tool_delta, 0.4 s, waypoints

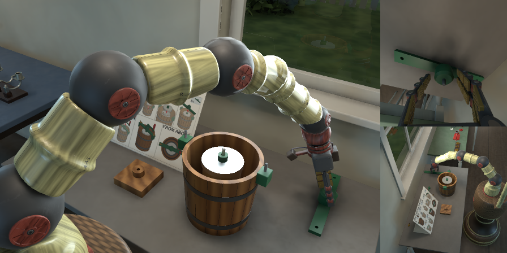R 446 757 763, 35 93 -6, 14 1 99, 74. Base. Camera 809, 1 56 83, 100 -2 0

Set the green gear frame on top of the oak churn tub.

R500501509500500500500 B500500500
